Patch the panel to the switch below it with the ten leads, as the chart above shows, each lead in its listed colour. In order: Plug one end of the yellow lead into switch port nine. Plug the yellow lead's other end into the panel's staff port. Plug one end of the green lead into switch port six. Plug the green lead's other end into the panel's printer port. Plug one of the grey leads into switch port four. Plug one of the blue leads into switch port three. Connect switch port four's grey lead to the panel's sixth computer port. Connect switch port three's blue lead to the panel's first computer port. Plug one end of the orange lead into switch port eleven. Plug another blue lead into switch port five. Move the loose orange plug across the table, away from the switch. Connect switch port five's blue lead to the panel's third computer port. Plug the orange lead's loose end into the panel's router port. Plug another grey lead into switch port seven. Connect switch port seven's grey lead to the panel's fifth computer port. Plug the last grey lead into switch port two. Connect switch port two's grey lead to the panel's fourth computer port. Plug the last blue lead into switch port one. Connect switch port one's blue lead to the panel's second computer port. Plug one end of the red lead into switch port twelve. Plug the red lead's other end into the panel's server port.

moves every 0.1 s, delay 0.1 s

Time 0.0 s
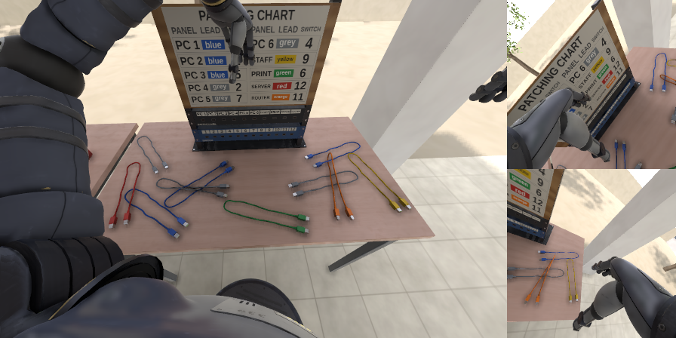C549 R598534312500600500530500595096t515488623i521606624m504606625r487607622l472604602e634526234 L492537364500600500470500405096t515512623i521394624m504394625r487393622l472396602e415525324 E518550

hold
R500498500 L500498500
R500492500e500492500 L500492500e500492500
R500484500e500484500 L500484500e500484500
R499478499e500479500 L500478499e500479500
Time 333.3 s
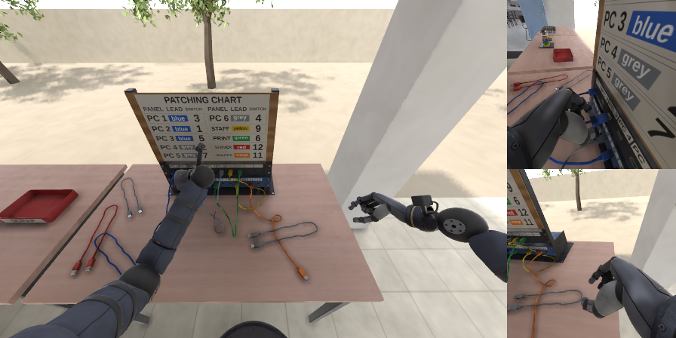C541 R583617331436577508512500599017t515524624i515570625m507543574r490540566l479539560e635579226 L433625378499576565600500502011t515471625i515434626m507457568r490460562l478460556e430620279 E500542

Li500502499m500500502r500500502l501501503
Lm500500502r500500502
Lr500500502l500500501
Lm499500502l500500501
Lm499500502
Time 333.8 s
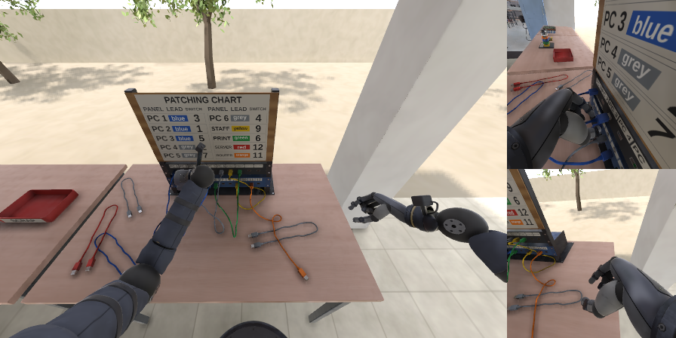C541 R583617331436577508512500599017t515524624i515570625m507543574r490540566l479539560e635579226 L433625378499576565600500502010t515471625i515436625m507457572r490460566l479461559e430620279 E500542

Lm500500502
Lt500494500i500504500
Lm500499501
Lt500494500i500505500
Lt500494500i500505500
Lt500495500i501505500
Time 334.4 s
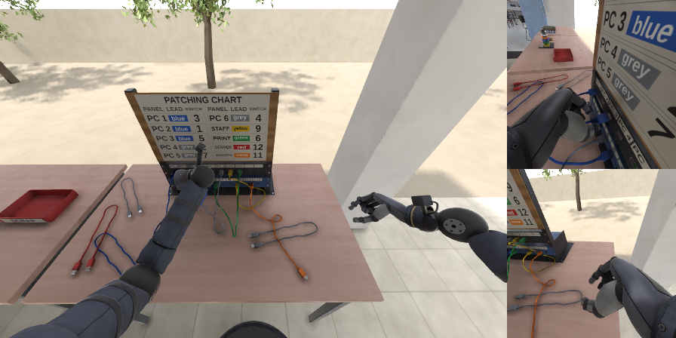C541 R583617331436577508512500599017t515524624i515570625m507543574r490540566l479539560e635579226 L433625378499576565600500502002t515465625i516440625m506456574r490460566l479461559e430620279 E500542

Li500500499
L500500501t501492497i501508497r500500499
Lt501490496i501510496m500500497r500500497l500499498
Lt502490496i502511497l501500497
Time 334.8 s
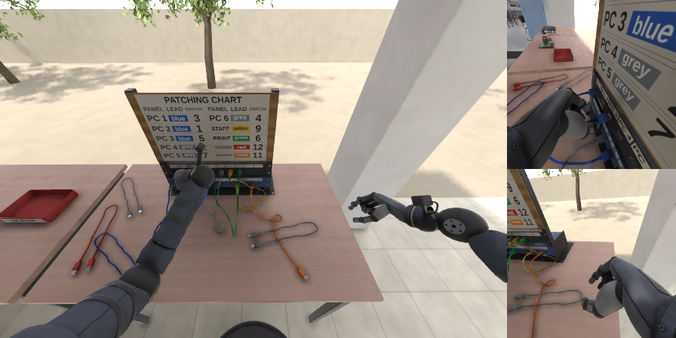C541 R583617331436577508512500599017t515524624i515570625m507543574r490540566l479539560e635579226 L433625378499576565600500502000t515462625i516442625m506456574r490460566l479461559e430620279 E500542

Lt502489496i502512496m500500497r500500497l501500497
Lt502488496i502512496m500500497r500500497l501499498
Lt501487495i502513495m500500497r500500497l500500498
Lt502486495i503514495m500500497r500500497l500500498
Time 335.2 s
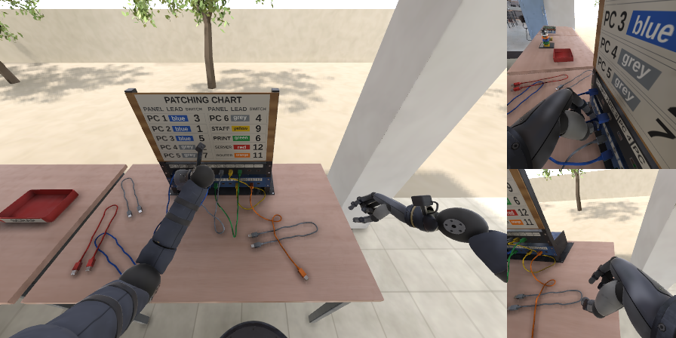C541 R583617331436577508512500599017t515524624i515570625m507543574r490540566l479539560e635579226 L433625378499576565600500502000t515461624i516444625m506456570r490460562l479460556e430620279 E500542

Lt502484494i503515494m500500497r500499497l500500498
L500499502i503516494m500500497
L501499505t502483493i502518493l500499499
L502500508t502482493r500499499l500499499
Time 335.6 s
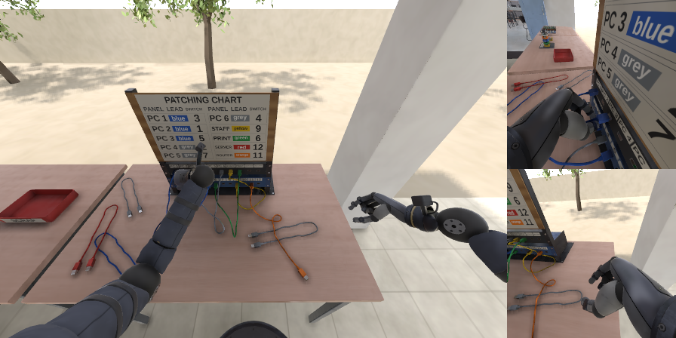C541 R583617331436577508512500599017t515524624i515570625m507543574r490540566l479539560e635579226 L433625379499576565600500502000t515461624i517444625m506456566r490459559l479460554e430620279 E500542

L503500512t503481492i504520492m500500499e501495508
R501501501 L505500515t503480492i504521491l500499499e502493510
L505500515t503479491i504522490m500500499r499499499
L506499515
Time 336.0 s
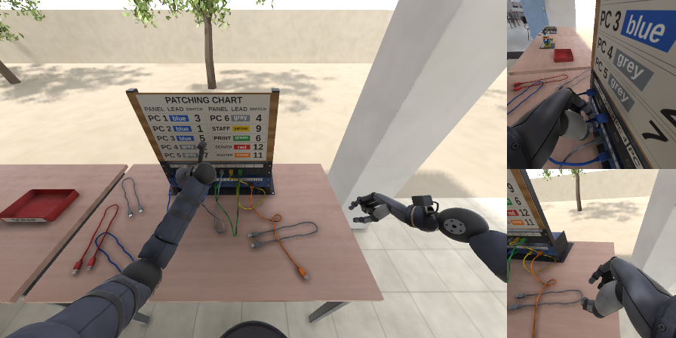C541 R584617331436577508512500599017t515524624i515570625m507543574r490540566l479539560e635579227 L434625382498576565600500503000t513460624i516443625m506456565r490458558l478459553e431619283 E500542

Lt505477490i505524489m500500498r500499499l500500499
L505500515
hold
R501502504
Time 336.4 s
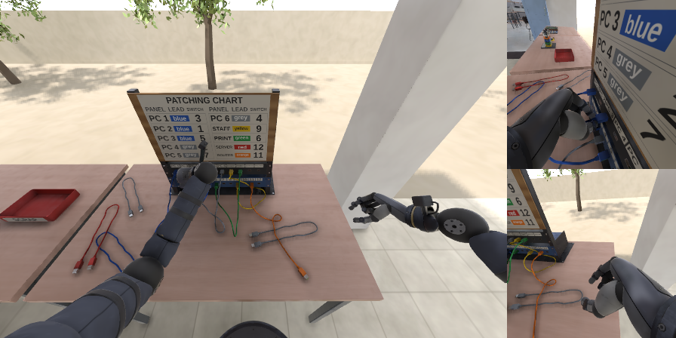C541 R584617331436577508512500599017t515524624i515570625m507543574r490540566l479539560e636579227 L434625382497576564600500504000t513459623i516442625m506456563r490457557l478459552e432618284 E500542

hold
Li505526488m500499499r499500499
R501503505
hold
L504500512t505480491i505524489m500500501
L502500504t503491496i502513495m500502503r500500502l501500501
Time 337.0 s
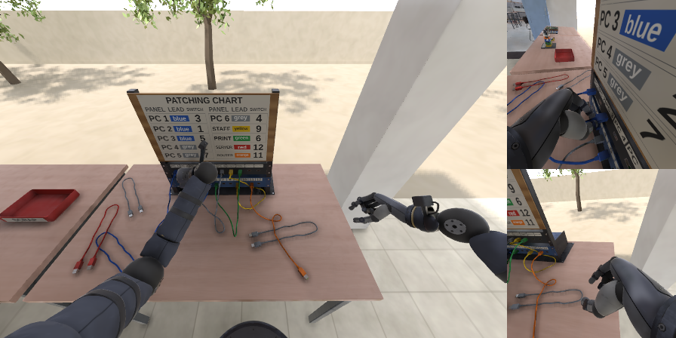C541 R584617331436577508512500599017t515524624i515570625m507543574r490540566l479539560e636579228 L434625382497576564600500504000t513459623i516442625m506455563r489457556l478459551e432618284 E500542

L501498498t502508500i500497499m500502508r501501504l501501503
R500501503 L501496496t501516501i499489500m500501506r501502505l501502505
L501491493501503500500t501518501i499488500m500500504r500501504
L499484487500507500500t500512501i499490500m500500502
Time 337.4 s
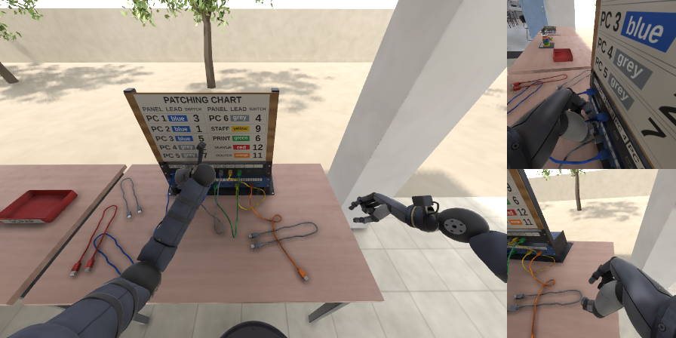C541 R584617330436577508512500599017t515524624i515570625m507543574r490540566l479539560e635579225 L434624379499576565600500502003t515465623i515438625m507457569r490459560l479460554e431619279 E500542

R499500499 L497481483500511500500t500504500i500496500m500500502r500500502l500500502
L495481483500516500500i500501500m500500502r500500502
R499500501 L495484484499519500500i500502500m500500502r500500502l500500502e470501484
L495486483499519500500m500500502r500500502e468499482
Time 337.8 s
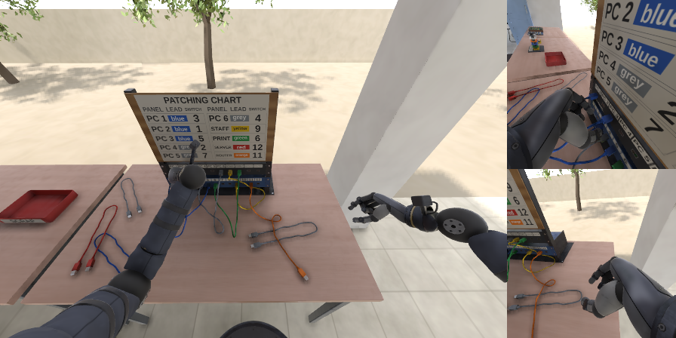C541 R583618331436577508512500599017t515524624i515570625m507543574r490540566l479539560e635579226 L434617373509575565599500486019t515476624i515429625m507457571r490459563l478461557e424621275 E500542

R501500500 L495489481500519500500m500500502l501500502e469499479
L493492480500519500500e468498475
R500500499 L490496479500519500500r500501501
L489499479500519500500
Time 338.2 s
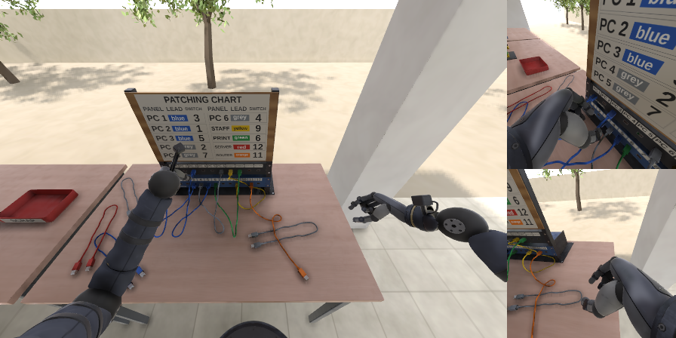C541 R583617331436577508512500599017t515524624i515570625m507543574r490540566l479539560e635579226 L432612365527576559591500458018t515476624i515430625m507457574r490459565l479461560e410620266 E500542

L489501479500519500500
L489502479500520500500
L489503479499520500500
L490504479499519500500
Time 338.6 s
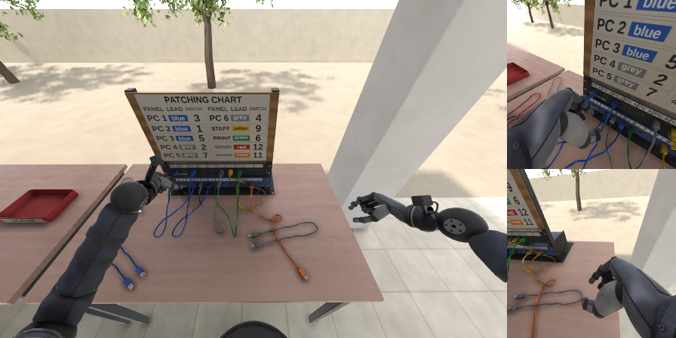C541 R583617331436577508512500599017t515524624i515570625m507543574r490540566l479539560e635579226 L428612355543576549575500434018t515476624i515430625m507457574r490460566l479461560e396616251 E500542

L490504480500519500500
L490504480500519500500
L489504480500519500500
L489505480500519500500
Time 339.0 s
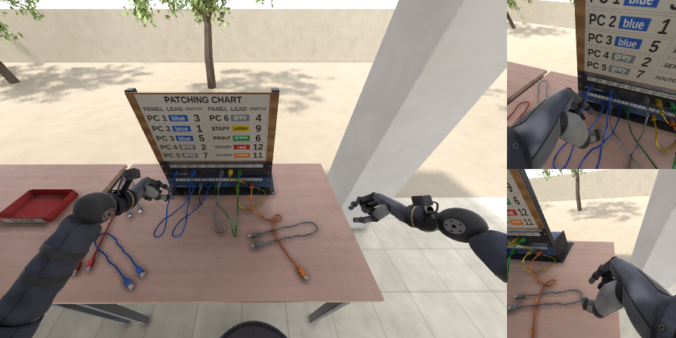C541 R583617331436577508512500599017t515524624i515570625m507543574r490540566l479539560e635579226 L424614345555577534552500415018t515476624i515430625m507457574r490460566l479461560e383607238 E500542

L490505480499519500500
L491504481499519500500
L490504479500517499500
L489505475500511499500
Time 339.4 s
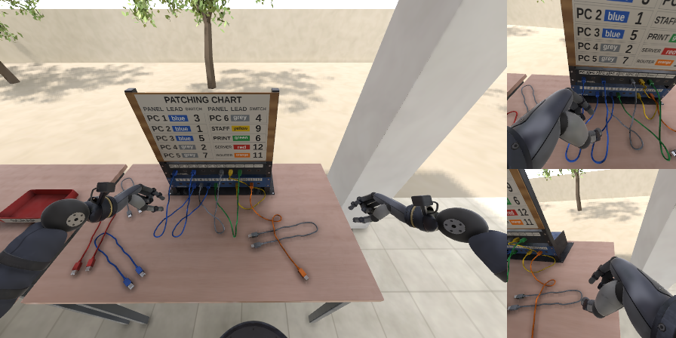C541 R583617331436577508512500599017t515524624i515570625m507543574r490540566l479539560e635579226 L420616336562577517526500403018t515476624i515430625m507457574r490460566l479461560e375596228 E500542

L490504476500506500500
L495502486
hold
hold
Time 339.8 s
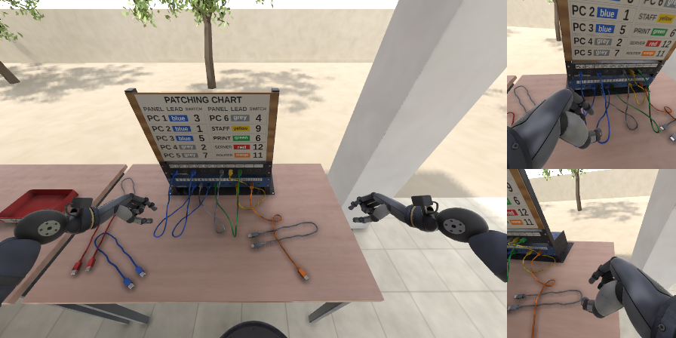C541 R583617331436577508512500599017t515524624i515570625m507543574r490540566l479539560e635579226 L417617327564577510515500401018t515476624i515430625m507457574r490460566l479461560e375595220 E500542

hold
hold
R488506490
R476513481500499500500
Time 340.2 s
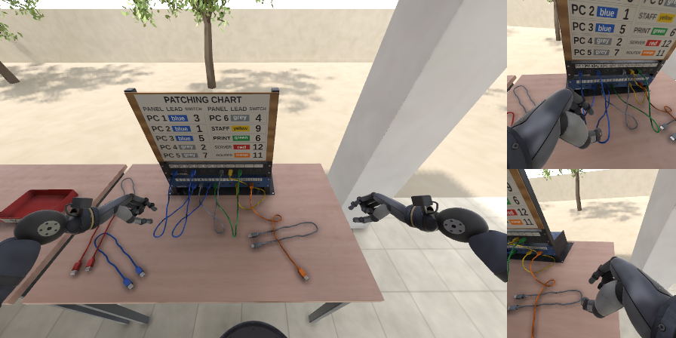C541 R583618331436577508512500599017t515524624i515570625m507543574r490540566l479539560e635579226 L417617327564577510515500401018t515476624i515430625m507457574r490460566l479461560e375595220 E500542

R474515481500495500500
R478512486500490500500
R483509491500485501500
R487506495500482501500
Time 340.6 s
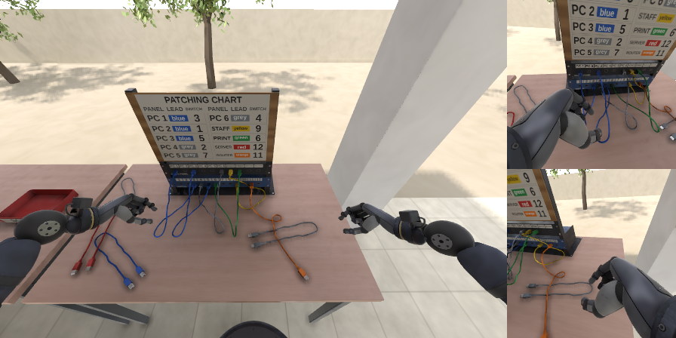C541 R573623323436577503505500600017t515524624i515570625m507543574r490540566l479539560e634581224 L417617327564577510515500401018t515476624i515430625m507457574r490460566l479461560e375595220 E500542

R488505496500481501500
R488505496500481501500
R488505496500481500500
R488505497500481500500
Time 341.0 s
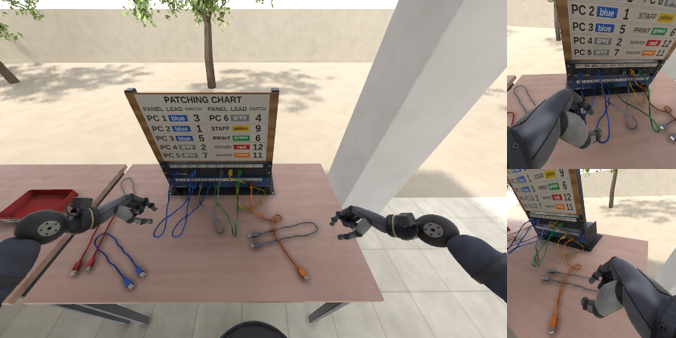C541 R568626320437576485477500597017t515524624i515570625m507543574r490540566l479539560e635581231 L417617327563577510515500401018t515476624i515430625m507457574r490460566l479461560e375595220 E500542

R487505497500481501500
R487505497500481501500
R487505497499481500500
R487506497499481500500
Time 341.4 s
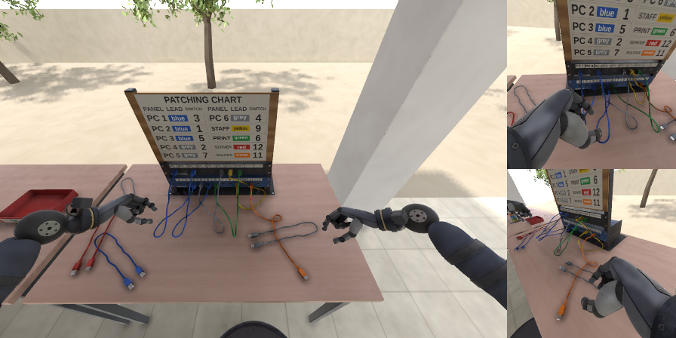C541 R562628318443575467450500587017t515524624i515570625m507543574r490540566l479539560e631590239 L417617327563577510515500401018t515476624i515430625m507457574r490460566l479461560e375595220 E500542

R487506497500482501500
R487506497500482501500
R487507497500481500500
R487507497500481500500
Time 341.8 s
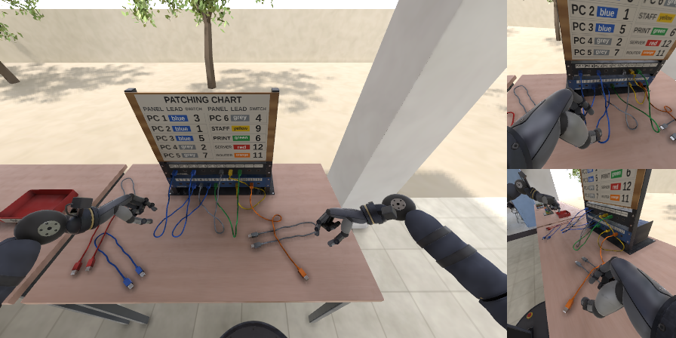C541 R557631316454575452428500569017t515524624i515570625m507543574r490540566l479539560e625597250 L417617327563577510515500401018t515476624i515430625m507457574r490460566l479461560e375595220 E500542

R487507497499481500500
R487508497499481500500
R487508497500482500500
R488508497500482500500
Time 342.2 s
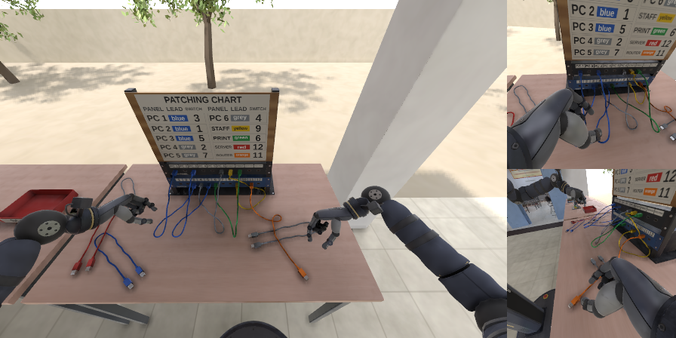C541 R552634314470574440411500545017t515524624i515570625m507543574r490540566l479539560e618603261 L417617327563577510515500401018t515476624i515430625m507457574r490460566l479461560e375595220 E500542

R488509496499481500500
R488510496499481500500
R489510496500481500500
R489510496500482500500
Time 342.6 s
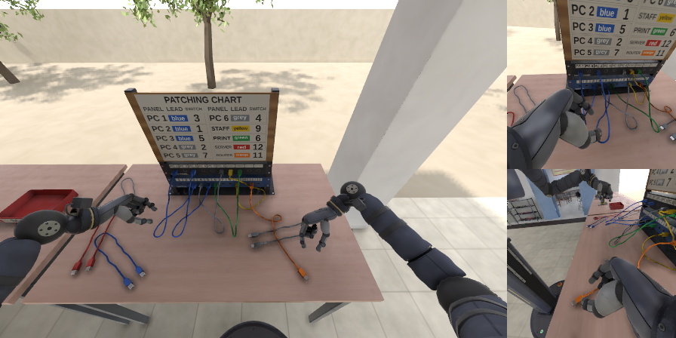C541 R547638312488573433402500518017t515524624i515570625m507543574r490540566l479539560e609606271 L417617327563577510515500401018t515476624i515430625m507457574r490460566l479461560e375595220 E500542

R490510495499482500500e483501520
R491511495499481500500e487494522
R491512495500481500500e489490523
R492512495500481500500e489489523
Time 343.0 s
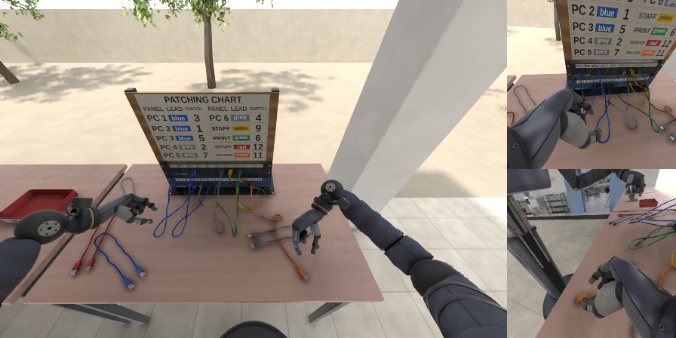C541 R544643310507573432401500490017t515524624i515570625m507543574r490540566l479539560e602606280 L417617327563577510515500401018t515476624i515430625m507457574r490460566l479461560e375595220 E500542

R494512495500482500500e489488522
R494512495500482500500e487488521
R496513494500481500500e485489520
R497513494499482500500e485490519
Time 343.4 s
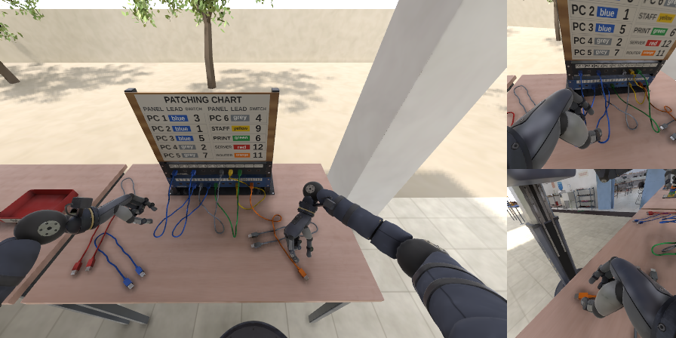C541 R542648308526572436407500462017t515524624i515570625m507543574r490540566l479539560e597601289 L417617327563577510515500401018t515476624i515430625m507457574r490460566l479461560e375595220 E500542

R499513494499486500500e489492514
R501512495500491500500e493497507
R501507497
hold
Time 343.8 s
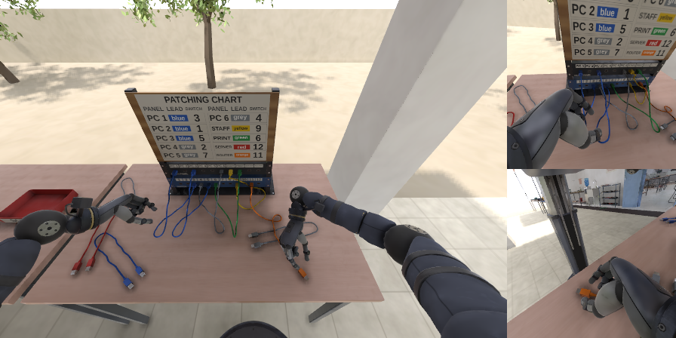C541 R542654305539572443418500443017t515524624i515570625m507543574r490540566l479539560e592598295 L417617327564577510515500401018t515476624i515430625m507457574r490460566l479461560e376595220 E500542

hold
R500500500
R500502499
R501509493
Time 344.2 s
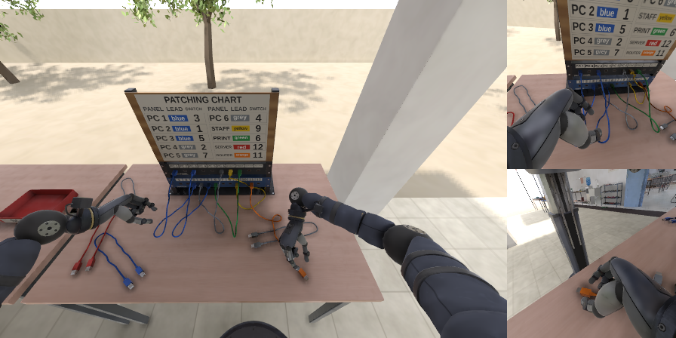C541 R542654305540572443418500443017t515524624i515570625m507543574r490540566l479539560e591598295 L417617327564577510515500401018t515476624i515430625m507457574r490460566l479461560e375595220 E500542

R502516488
R502518490
R501516495
R500509499
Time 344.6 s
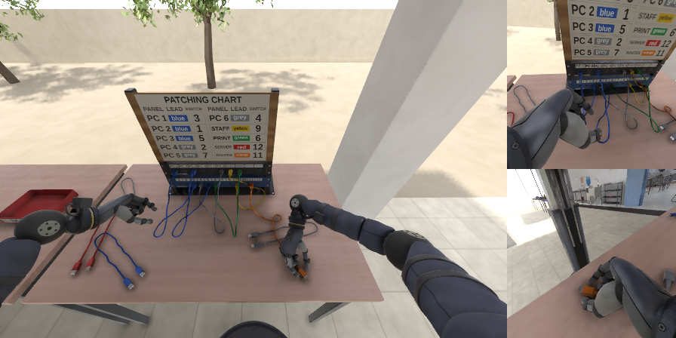C541 R542661302540572443418500443017t515524624i515570625m507543574r490540566l479539560e592600293 L417617327563577510515500401018t515476624i515430625m507457574r490460566l479461560e375595220 E500542

R500503500
hold
Rt499503500i500496500
Rt500508499i501491498m500500498r500500498l500500498
Rt500515497i501485496m500500497r500500497l500500497
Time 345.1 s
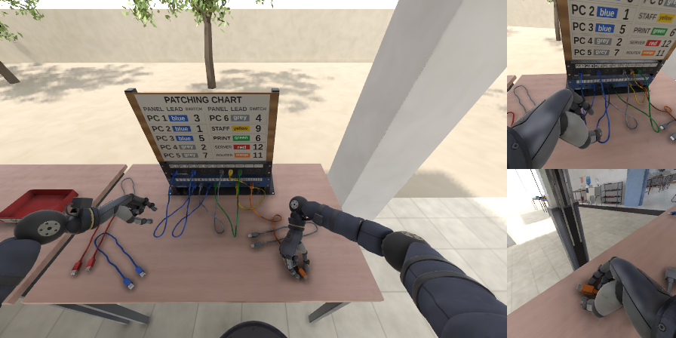C541 R542662302540572443418500443016t516525624i516568625m507543574r490540566l479539560e591601293 L417617327564577510515500401018t515476624i515430625m507457574r490460566l479461560e375595220 E500542

Rt500518495i502482494m500500497l501500497
Rt501514496i502487496m500500497r500500497l501501497
Rt500507498i501493498m500500497r500500497
Rt499502500i500498500m500500497l500500498
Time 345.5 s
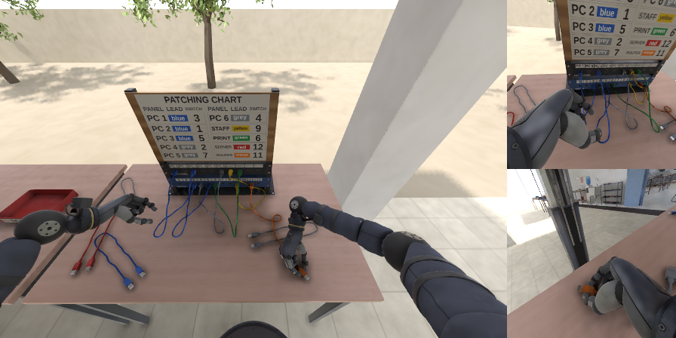C541 R542663301540572443418500443003t516533623i516559623m507543570r491540562l479540556e591601293 L417617327564577510515500401018t515476624i515430625m507457574r490460566l479461560e375595220 E500542

Rt500502500m500500497r500500497l500500498
Rt500504499i501496499m500500497l500500498
Ri501495499m500500497r500500497l500501498
R500498500m500500497r499501498l500501498
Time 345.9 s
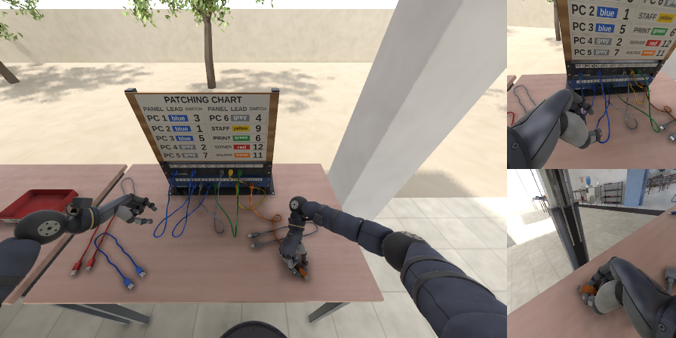C541 R542662301540572443418500443004t516533623i516560624m507544566r491540559l479540553e591601293 L417617327564577510515500401018t515476624i515430625m507457574r490460566l479461560e375595220 E500542

R499488502
R498475505t500505499i500494499m500501498r500501499l500501499
R493463513r500501499l500501499e502484511
R489458521500502500500e497476520
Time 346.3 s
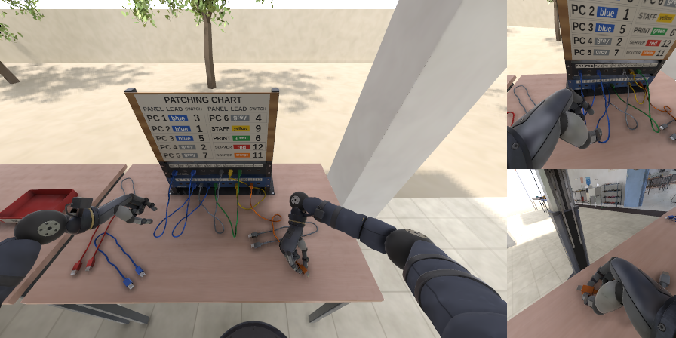C541 R541655303540572443418500443004t516533623i516560625m507544564r490541557l479541552e592600293 L417617327564577510515500401018t515476624i515430625m507457574r490460566l479461560e375595220 E500542

R489468522500507500500e499479515
R493482517500514500500t500507499i501493498r500501499
R496489513500518500500i501492497
R498491511500519500500i501493498r500501499
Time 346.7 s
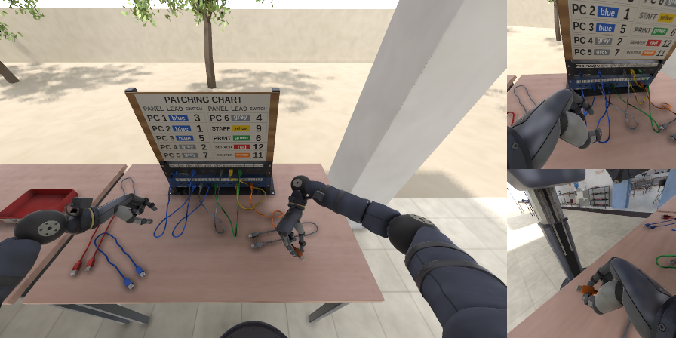C541 R537643311531572438411500455004t515533624i516560625m507544563r490542556l478542551e593592298 L417617327564577510515500401018t515476624i515430625m507457574r490460566l479461560e376595220 E500542

R498492511500519500500t501507498r499501499
R497493511500519500500t501508498
R496493511500519500500
R497494511501519500500
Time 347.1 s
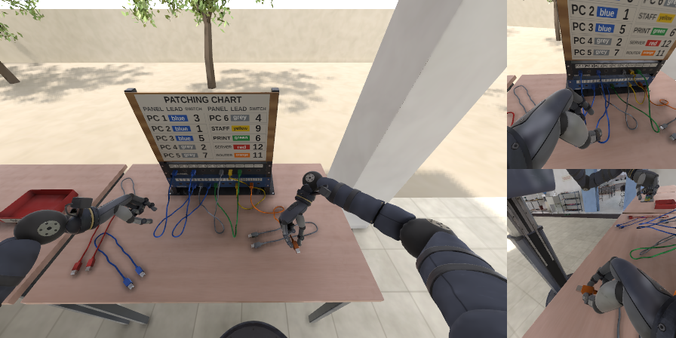C541 R535639316512572432402500483004t515533624i516560625m507544563r490543556l478542551e599591296 L417617327564577510515500401018t515476624i515430625m507457574r490460566l479461560e375595220 E500542

R498494511501519500500
R498494511500519500500
R497494511500520500500
R496494511501520500500
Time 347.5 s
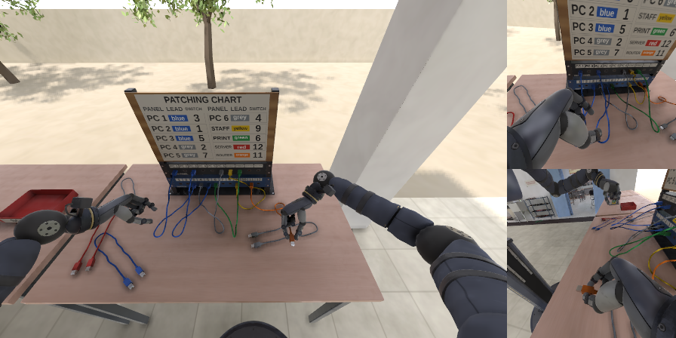C541 R533637321492573432401500511004t515533624i516560625m507545563r489543556l478542551e605591291 L417617327564577510515500401018t515476624i515430625m507457574r490460566l479461560e375595220 E500542

R496495511501519500500
R496496510500519500500
R496495510500519500500
R496495510501519500500
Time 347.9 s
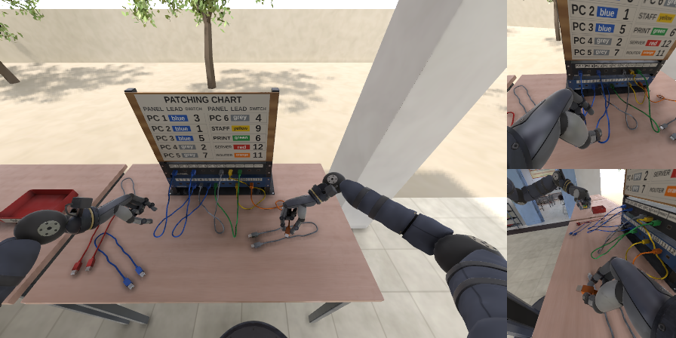C541 R530634326473573437408500540004t515533624i516560625m507545563r489543556l478542551e611591286 L417617327564577510515500401018t515476624i515430625m507457574r490460566l479461560e375595220 E500542

R496495510501519500500
R496495510501520500500
R496496510500520500500
R496496510500519500500
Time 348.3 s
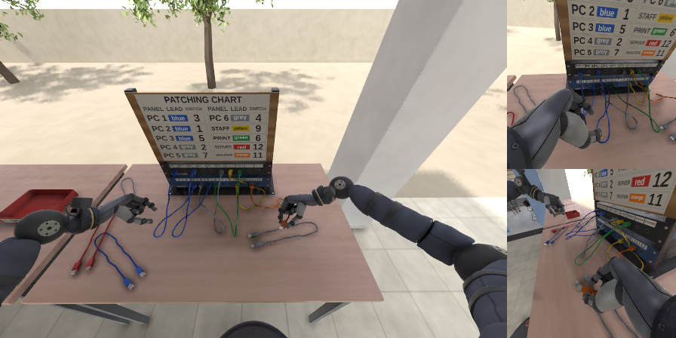C541 R527632331456574449424500565004t515533624i516560625m507545563r489543556l478542551e616589280 L417617327564577510515500401018t515476624i515430625m507457574r490460566l479461560e375595220 E500542

R496496510500519500500
R495497510501519500500e509491494
R495497510501519499500
R495496510500519499500
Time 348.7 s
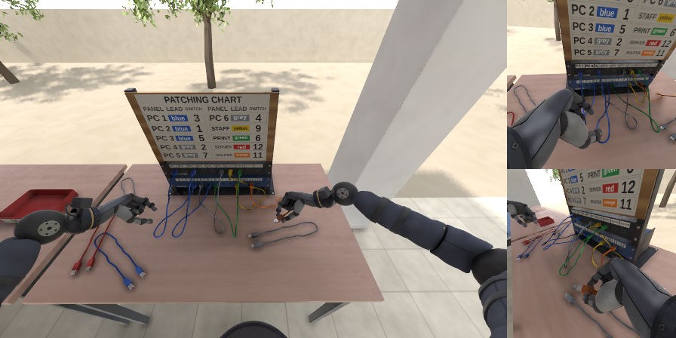C541 R525631336444574464446500584004t515533624i516560625m507545563r489543556l478542551e620587277 L417617327564577510515500401018t515476624i515430625m507457574r490460566l479461560e375595220 E500542

R495496510500520500500
R494497509500520500500
R494496509500519500500
R494496509500519500500i501492497
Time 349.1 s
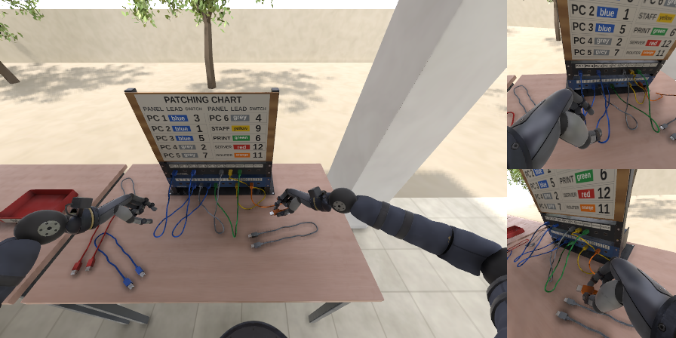C541 R522629341436574481472500596004t515533624i516560625m507545563r489543556l478542551e622584276 L417617327564577510515500401018t515476624i515430625m507457574r490460566l479461560e375595220 E500542

R494496510500520500500
R494497511500520499500
R494497511500520499500t502507498i501492498
R493496511500520500500t502508498i501491498
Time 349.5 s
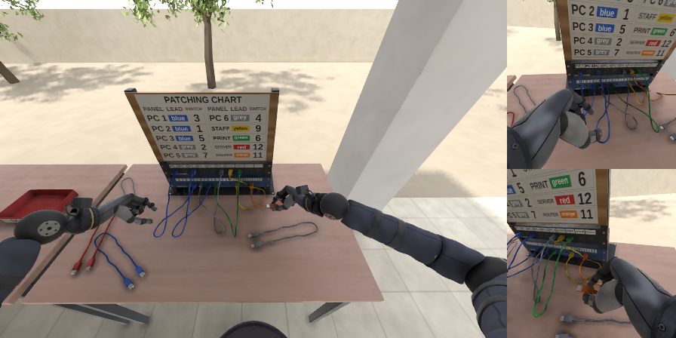C541 R519628346434575500501500600004t515533624i516560625m507545563r489543556l478542551e618592275 L417617327563577510515500401018t515476624i515430625m507457574r490460566l479461560e375595220 E500542

R493496510500520500500
R493496510500520499500
R493496510500519499500
R493496510500519499500t500507498i501492497
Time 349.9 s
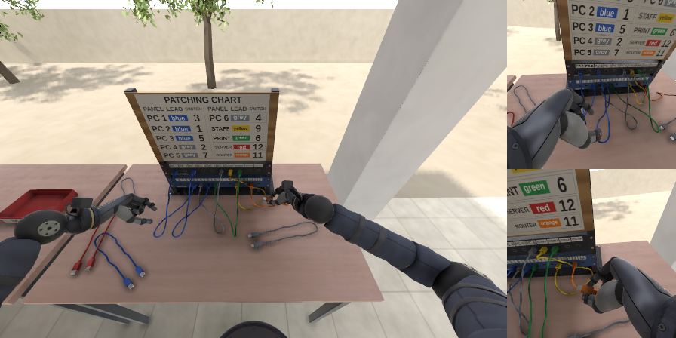C541 R516626351437575520530500595004t516533624i516559625m507544563r489543556l478542551e609602276 L417617327563577510515500401018t515476624i515430625m507457574r490460566l479461560e375595220 E500542

R493496510500520499500t501509497i502490496
R492496510500520500500t501511497i502489496e468514513
R492496510500519500500t501514496i502487496
R492496510500519499500t501512497i502489497
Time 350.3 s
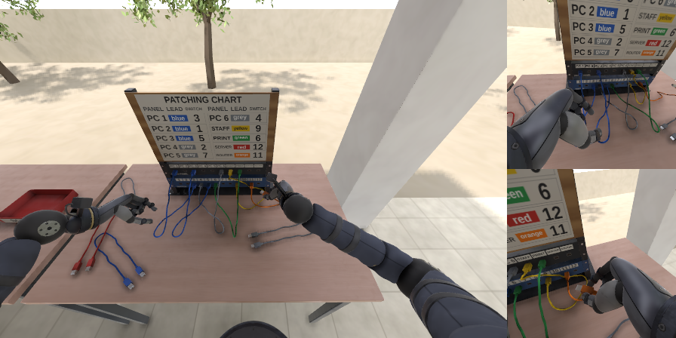C541 R514624356445575537557501582004t516533624i516559625m507545563r489543556l478542551e596610280 L417617327563577510515500401018t515476624i515430625m507457574r490460566l479461560e375595220 E500542

R492497510500519499500t500507498i501493498m500501499
R492497511500519499500i501492497
R492497511500519499500
R492497511500519499500e465497516
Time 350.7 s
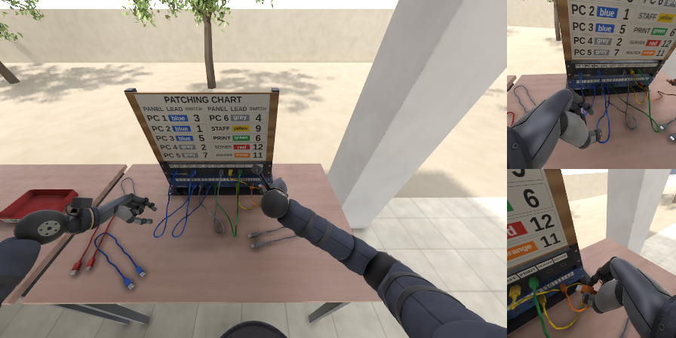C541 R511623361459576551578500563004t516532624i516559625m507545562r489543556l478542551e580614286 L417617327563577510515500401018t515476624i515430625m507457574r490460566l479461560e375595220 E500542

R493498511499519500500e468492518
R493498513500520500500e466492516
R493499513500519500500e464493512
R494500512499519500500e464492510
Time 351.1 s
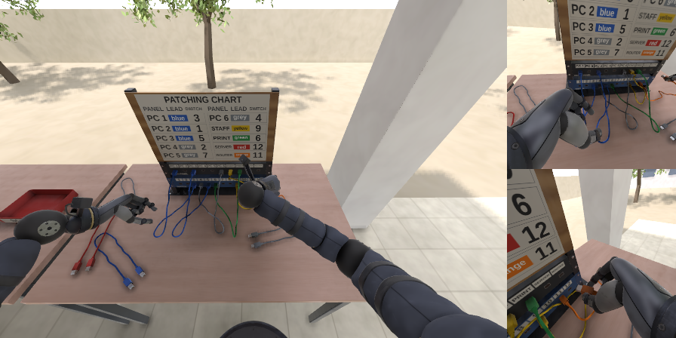C541 R508622367476576560593500537005t516532624i516559625m507545562r489543556l478542551e565612292 L417617327563577510515500401018t515476624i515430625m507457574r490460566l479461560e375595220 E500542

R495500513499519500500e464490510
R495502513500519499500e467485512
R495505516500516500500e474480514
R497506518500511500500e481479514
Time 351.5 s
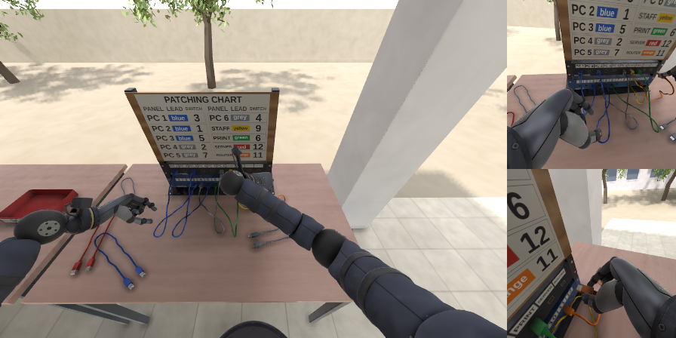C541 R506623373494576564600500509005t516532624i516559625m507545562r489543556l478542551e550607297 L417617327563577510515500401018t515476624i515430625m507457574r490460566l479461560e375595220 E500542

R499504516500506500500t501509497e489484511
R501501512t501511497i502490497e496489508
R500500507t500509497i501492497e500492505
R500500504t500507498e501494504
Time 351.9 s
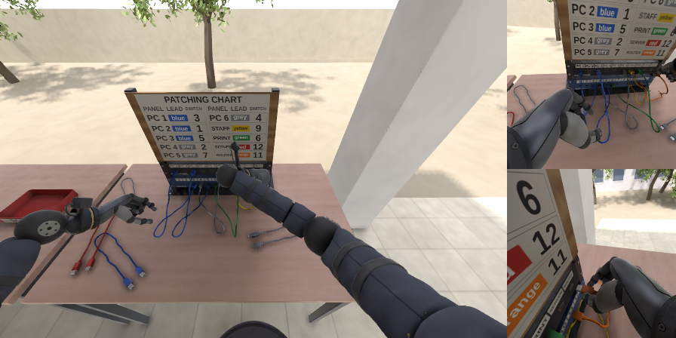C541 R506624379499576565600500501004t516533624i516559625m507545562r489543556l478542551e544600302 L417617327564577510515500401018t515476624i515430625m507457574r490460566l479461560e375595220 E500542

hold
hold
Rt501508498i501493498
hold
hold
